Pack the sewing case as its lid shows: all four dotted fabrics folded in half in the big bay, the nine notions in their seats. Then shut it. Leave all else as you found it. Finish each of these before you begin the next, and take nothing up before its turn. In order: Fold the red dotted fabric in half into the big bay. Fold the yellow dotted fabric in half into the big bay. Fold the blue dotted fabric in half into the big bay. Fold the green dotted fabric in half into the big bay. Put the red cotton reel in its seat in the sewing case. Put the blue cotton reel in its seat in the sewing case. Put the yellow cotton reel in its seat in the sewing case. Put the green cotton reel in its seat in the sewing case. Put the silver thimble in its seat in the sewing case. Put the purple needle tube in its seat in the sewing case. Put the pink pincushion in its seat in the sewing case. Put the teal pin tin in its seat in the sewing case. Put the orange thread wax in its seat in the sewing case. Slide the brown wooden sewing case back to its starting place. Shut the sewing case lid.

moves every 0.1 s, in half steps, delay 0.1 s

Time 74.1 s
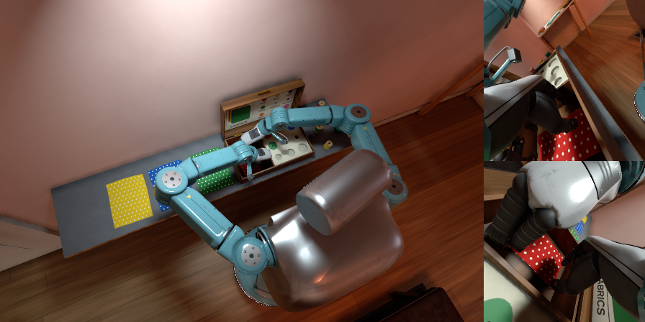C567 R529768389490597521409500458021t515522624i515572625m506543574e625712392 L543768366500600500414500448022t515479624i515427625m506456574e466699315

R492444496 L492442496
R489438495 L491438494
R486438493 L488440493
R480442487 L482444488
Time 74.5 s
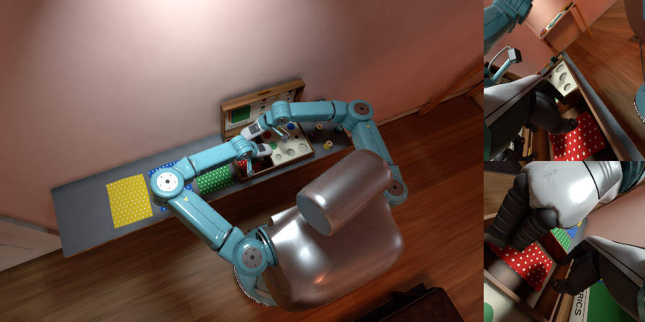C567 R527758388490597521409500458021t515522624i515572625m506543574e624708392 L541757365500600500414500448022t515479624i515427625m506456574e464694312

R476450482e477468498 L476448482e484472468
R478460481e479472497 L476460482
R483472485e483480497 L483472485
R490484492 L490484492
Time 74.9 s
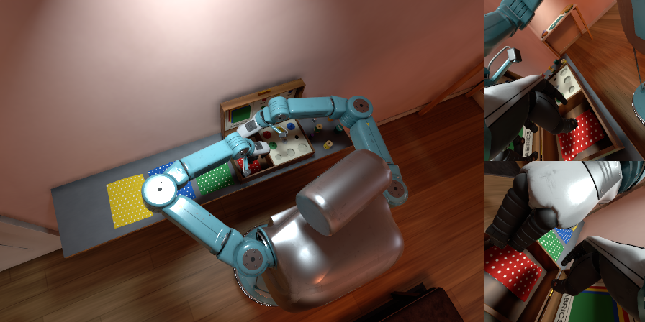C567 R522747384491597521409500458021t515522624i515572625m506543574e619701392 L537747361500600500414500448022t515479624i515427625m506456574e460688305

hold
hold
hold
B500502500
B500508500
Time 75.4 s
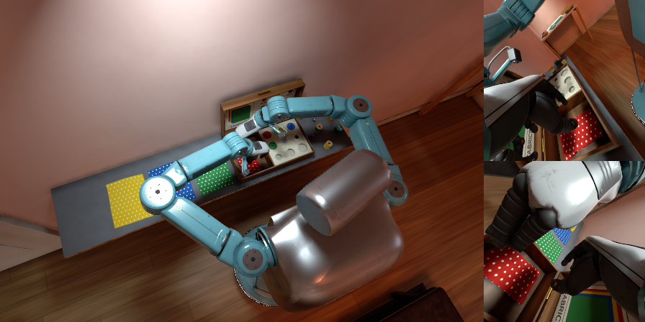C567 R522747384490597521409500458021t515522624i515572625m506543574e618700391 L536746361500600500414500448022t515479624i515427625m506456574e460688304

B500515500
B500523500
B500531500
B499538500
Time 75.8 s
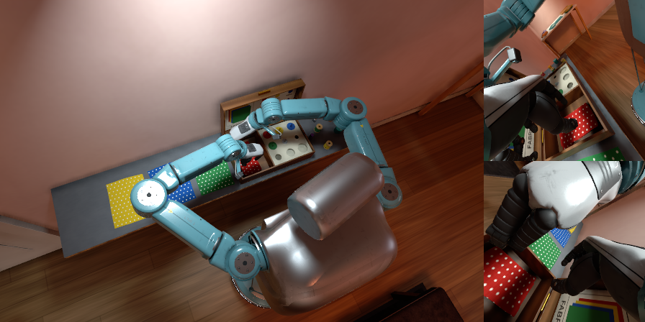C567 R513747380490597521409500458021t515522624i515572625m506543574e609700387 L528746357500600500414500448022t515479624i515427625m506456574e451688301

B499545500
B500550500
B500555500
B500560500
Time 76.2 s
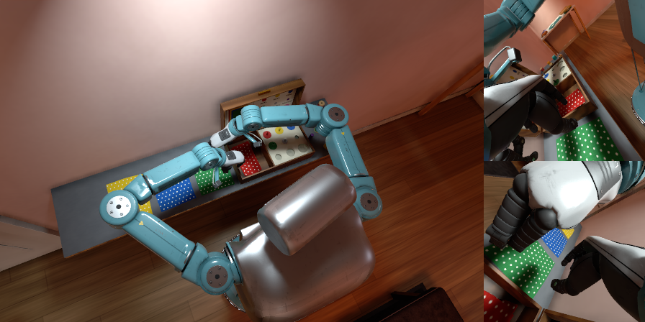C567 R496747372490597521409500458021t515522624i515572625m506543574e595700381 L511746349500600500414500448022t515479624i515427625m506456574e437688294

B499564500
B499567500
B499569500
B500569500
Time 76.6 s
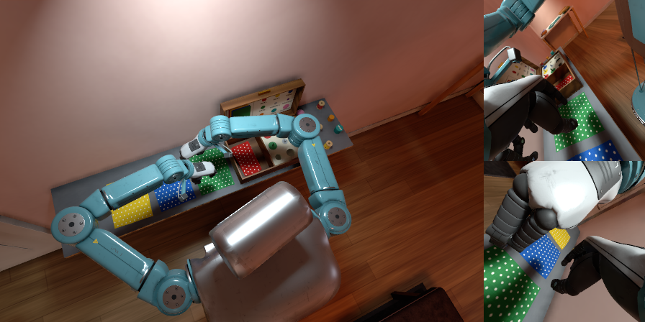C567 R466747358490597521409500458021t515522624i515572625m506543574e563700366 L481746335500600500414500448022t515479624i515427625m506456574e405688279

B500569501
B499569501
B499568500
B500565500
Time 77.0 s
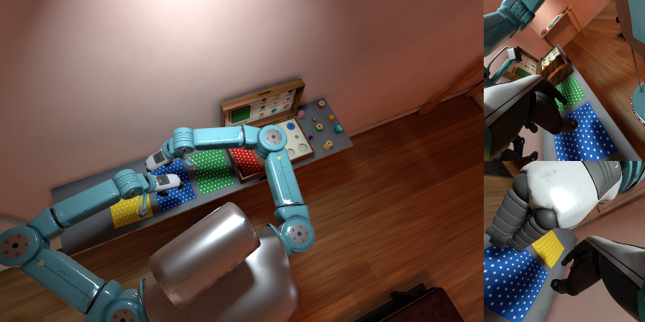C567 R438747345491597521410500457021t515522624i515572625m506543574e535700353 L453746322500600500414500448022t515479624i515427625m506456574e377688266

B500561500
B499557500
B499553500
B500547500
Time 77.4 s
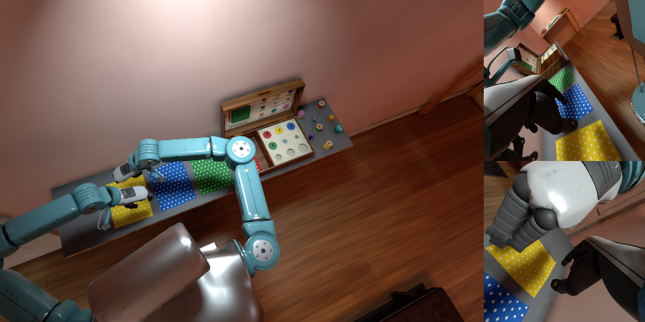C567 R418747335491597521410500457021t515522624i515572625m506543574e517700344 L432746312500600500414500448022t515479624i515427625m506456574e359688257

B500540500
B500533500
L503500501 B500526500
B500519500
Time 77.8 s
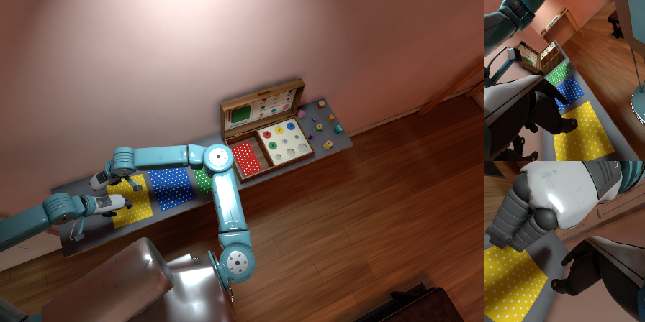C567 R401747328491597521410500457021t515522624i515572625m506543574e498700335 L415746304500600500414500448022t515479624i515427625m506456574e339688248

B500511500
hold
hold
hold
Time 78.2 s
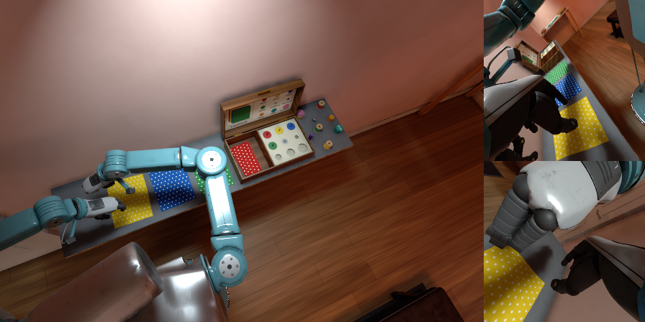C567 R398747326491597521410500457021t515522624i515572625m506543574e495700334 L413746303500600500414500448022t515479624i515427625m506456574e337688247

hold
hold
hold
R505500504500506500500 L497500499501506502500
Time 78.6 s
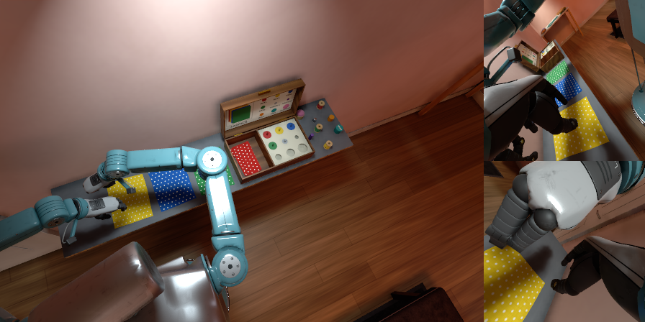C567 R399747327490597521410500457021t515522624i515572625m506543574e495700334 L413746304500600500414500448022t515479624i515427625m506456574e337688247

R507502507497514499500 L494502499503512501500
R511502509496522501500 L493504497506518501500
R513504513494526499500 L492506498506524501500
R517506515496528498500 L490508499504526502500
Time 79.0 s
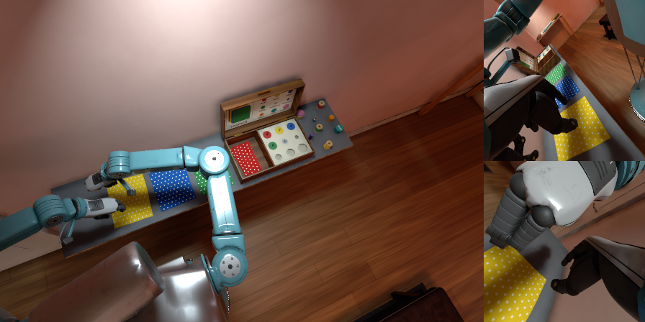C567 R401747328494598519404500470021t515522624i515572625m506543574e498700335 L412747303499600503409501459022t515479624i515427625m506456574e336691247

R518508512496530498500 L488508500507526503500
R518508510496530501500 L488508500507526503500
R518508510496528501500 L489510502506526501500
R518510510496528501500 L489512502506526501500
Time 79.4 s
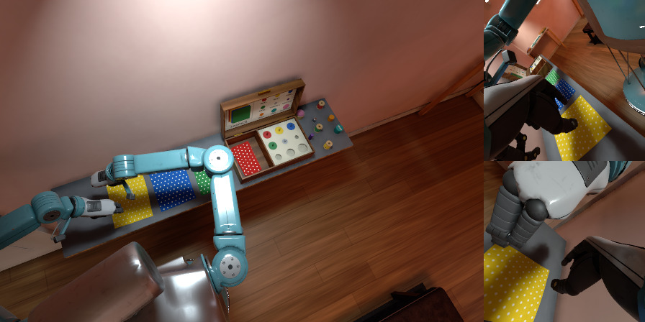C567 R405749331498599517400499491021t515522624i515572625m506543574e501699335 L409749303499600508403501478022t515479624i515427625m506456574e336695247

R518512510496528501500 L486512504507526500500
R520514508496530501500e513498501 L486514504507526500500
R519516507496530501500 L487516506507526500500
R519516507496528501500 L487516506506526501500
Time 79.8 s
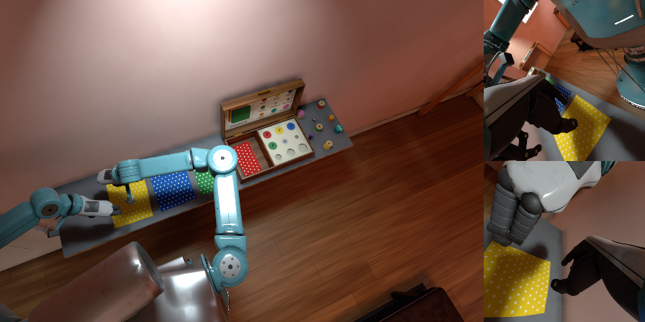C567 R409752332501599514401499513021t515522624i515572625m506543574e504700336 L407752305501599513400501496022t515479624i515427625m506456574e336699247

R518516505496528501500 L488516508506526501500e504512509
R517516503496530501500 L487516509507526500500e506510508
R518518502497530499500 L487518509506526498500
R520518501498528501500 L488518510506526498500
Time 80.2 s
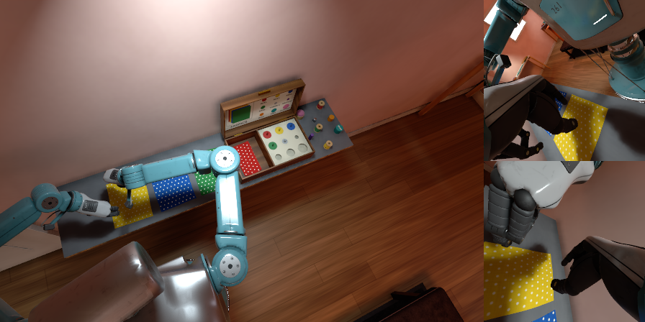C567 R412755333503599511405499531021t515522624i515572625m506543574e506701336 L404755306503599517401501513022t515479624i515427625m506456574e336701249

R520520501497528502500 L489522512506526498500
R518520502495530503500 L487520513506526498500
R516520499497530502500 L487520513506524498500
R515522497497528502500 L490522514506524498500
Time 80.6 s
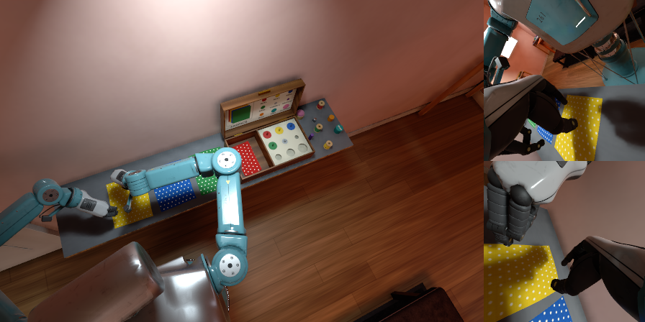C567 R417759333503600507415499553021t515522624i515572625m506543574e507705336 L402759309509598520406502534022t515479624i515427625m506456574e339706252

R517522496497528502500 L491524515506526498500
R518522498497528502500 L489522517506526498500
R517524496498530504500e494514499 L489522517507526496500
R514524493498532504500 L489524519507528496500e518512524
